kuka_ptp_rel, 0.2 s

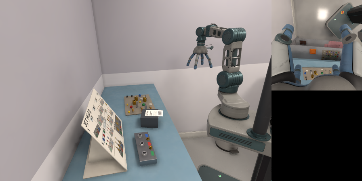R joints 67 -27 -3 93 -20 90 -110, 373 -329 293, 0 0 -100, 0 100 0, 160, tips 0 -93 158, 93 0 158, 0 93 158, -93 0 158. Torso joints 593. Base. Camera 10 962 568, 59 -72 -35, -79 -62 -6

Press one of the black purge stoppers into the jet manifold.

PTP_REL {A1 -0.03, A2 0.09, A3 -0.18, A4 0.16, A5 0.02, A6 -0.03, A7 -0.07}
SET_base({forward 8.2, left 0.2, turn_left 2.67})
